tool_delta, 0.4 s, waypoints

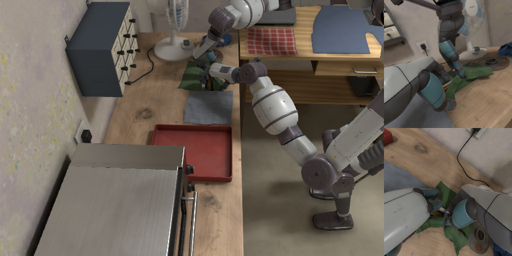R 37 985 1254, 28 96 -4, -95 28 15, 0, tips 18 47 154, 26 62 154, 6 61 155. L 58 1000 1187, -23 90 36, 88 35 -32, 62, tips 21 -17 153, 30 -99 155, 6 -99 154. Base. Camera 1855, -3 74 67, 100 4 0

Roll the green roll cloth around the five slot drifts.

R500500500t506528489i503483494m501492496 L501498500500500500490t500495500i500505500m500505500 B500500500
